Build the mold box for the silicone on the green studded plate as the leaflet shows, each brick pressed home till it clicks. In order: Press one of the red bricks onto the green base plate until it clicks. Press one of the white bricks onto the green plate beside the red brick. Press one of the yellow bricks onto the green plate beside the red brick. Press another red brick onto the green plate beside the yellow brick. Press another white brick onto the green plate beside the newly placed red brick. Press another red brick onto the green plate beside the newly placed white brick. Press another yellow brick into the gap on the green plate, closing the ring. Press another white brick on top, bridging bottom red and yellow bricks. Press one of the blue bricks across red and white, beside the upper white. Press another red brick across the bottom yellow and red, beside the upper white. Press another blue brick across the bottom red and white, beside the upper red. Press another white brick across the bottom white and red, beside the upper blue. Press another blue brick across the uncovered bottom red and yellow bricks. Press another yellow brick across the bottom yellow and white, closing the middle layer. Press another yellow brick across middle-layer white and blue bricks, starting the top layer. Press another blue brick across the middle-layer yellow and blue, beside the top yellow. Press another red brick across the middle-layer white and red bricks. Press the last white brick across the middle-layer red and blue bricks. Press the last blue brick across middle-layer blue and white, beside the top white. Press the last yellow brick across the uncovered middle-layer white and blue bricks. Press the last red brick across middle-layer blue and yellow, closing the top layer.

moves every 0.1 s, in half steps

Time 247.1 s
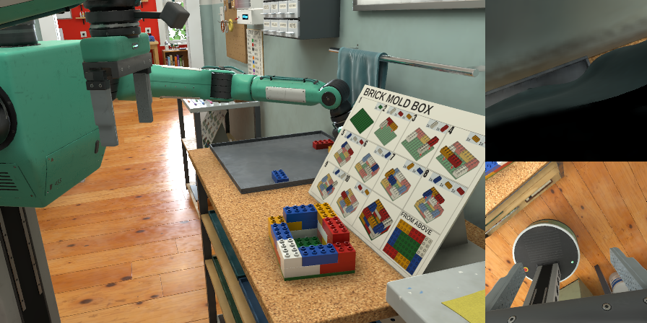C520 R459539396500600500481500402110e411503319 L584608541539591490474500403077e481556593

hold
hold
hold
hold
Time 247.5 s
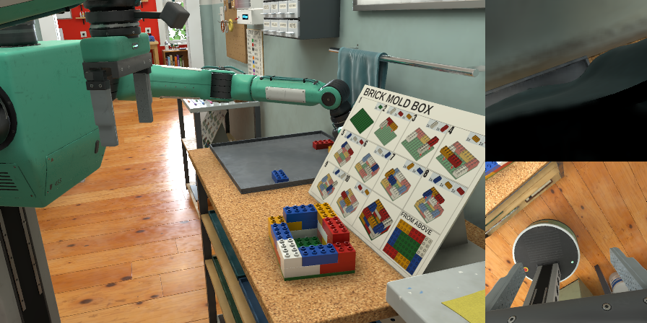C520 R459539396500600500481500402110e411503319 L584608541539591490474500403076e481556593

L498496500500500500460
L498496500500500500460
L498498500500500500460
L498498500500500500490
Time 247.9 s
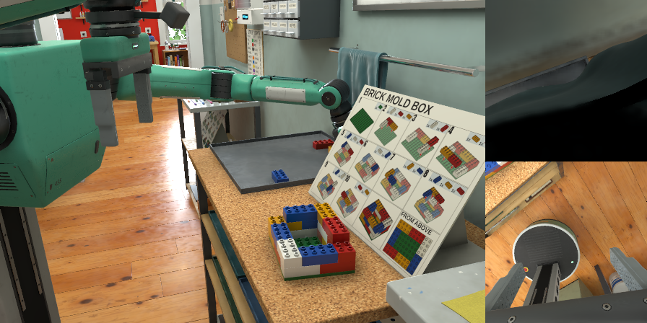C520 R459539396500600500481500402110e411503319 L584608541539591490474500403063e482556593

L498496501500500500490
L498480500501500494490
L498460500504500484500e492484515
L492448498506500475500
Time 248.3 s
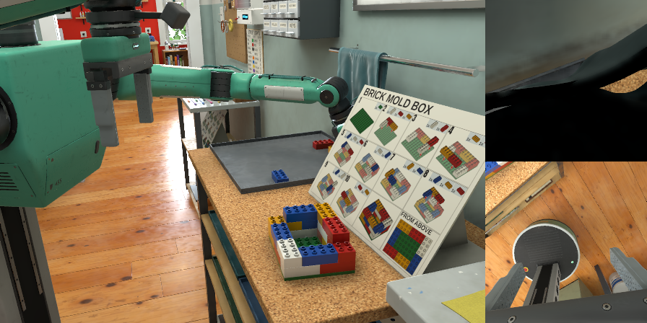C520 R459539396500600500481500402110e411503319 L584604541544590491474503403063e481554594

L483446496506502468500
L464452487504508474500
L447462481503514486500
L427472469500520498500
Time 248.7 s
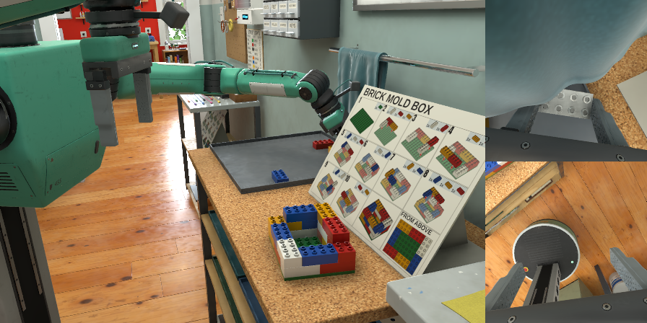C520 R459539396500600500481500402110e411503319 L578594538558581492471511405063e474552602

L411480459499522504500
L401486449499524506500
L398488439499524506500e481488518
L402490430500524506500
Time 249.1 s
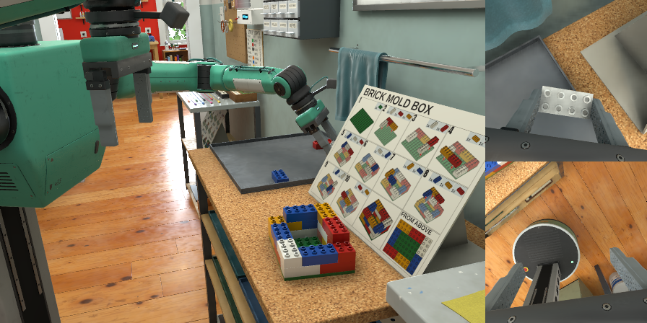C520 R459539396500600500481500402110e411503319 L561591530555582483457510410063e468550608

L408488421500524506500
L417488411500524506500
L425488403500524506500
L439486396500526506500
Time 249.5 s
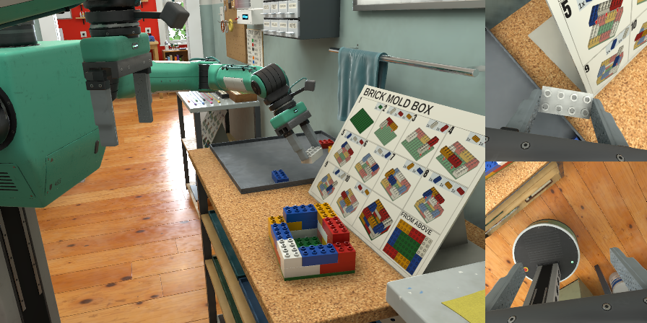C520 R459539396500600500481500402110e411503319 L541589510547584474440509420063e471550606

L453486391500526506500e558502442
L465488386500524506500e565500430
L473488384501524504500
L481488384501524504500
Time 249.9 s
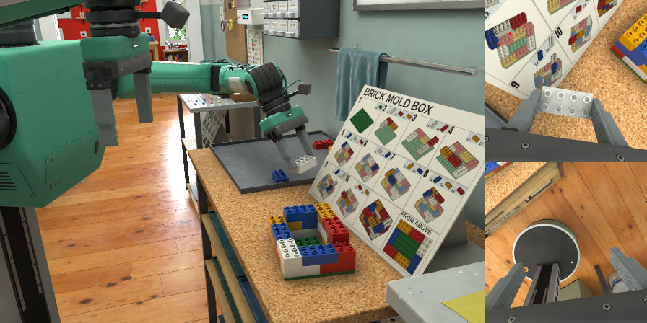C520 R459539396500600500481500402110e411502319 L534586486538586467427507432063e483551592

L490488384501524504500
L498490384501524504500
L504492386501524504500e552496400
L508494385501524502500e546492396
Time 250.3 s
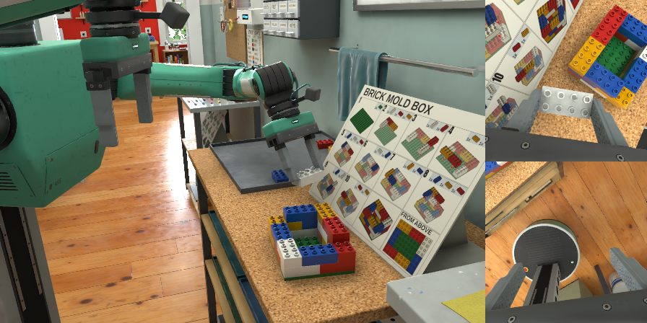C520 R459539396500600500481500402110e411503319 L533585462529588462416504446063e495551572

L510494385501522502500
L512496386501522502500
L514498388501524502500
L511498398501524502500
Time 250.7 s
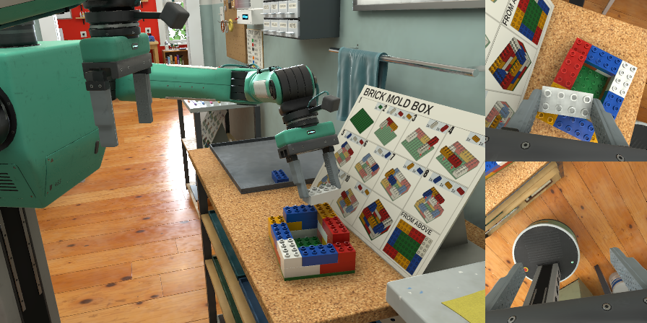C520 R459539396500600500481500402110e411503319 L536585437519589460408503462063e503550548

L509500407501524502500
L506502425501522502500
L505504439501522502500e503492431
L502506457501520502500e501492447
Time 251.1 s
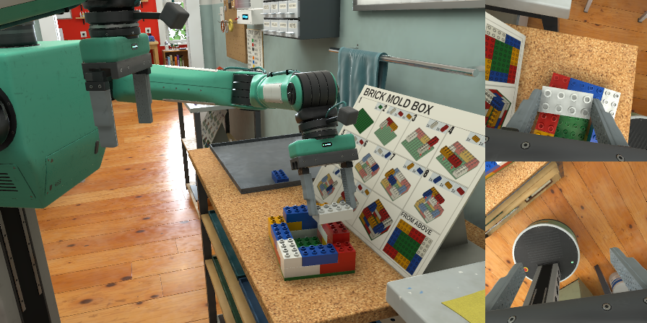C520 R459539396500600500481500402110e411503319 L538585420510591459402501478063e504550530

L501506471501518502500e498502458
L500508484502512500500
L500508492502508500500
L499510498
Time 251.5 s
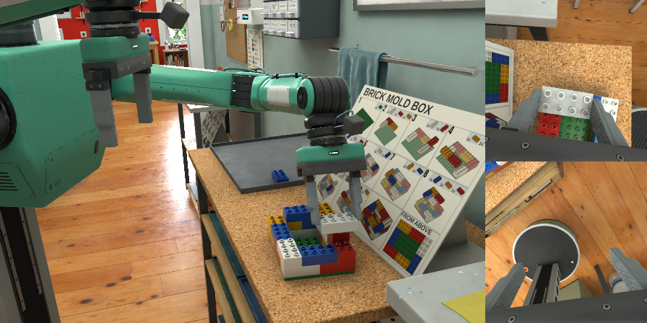C520 R459539396500600500481500402110e411502319 L538587415505591460401500487063e504550524

L498508500
L498508501
L497506503
L499504504
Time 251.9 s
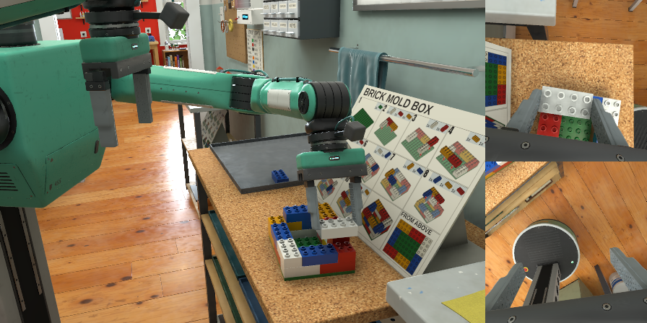C520 R459539396500600500481500402110e411502319 L538590415505591460401500488063e504551524

hold
hold
L498498501
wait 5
L499498504
hold
hold
hold
L497508503500502498500
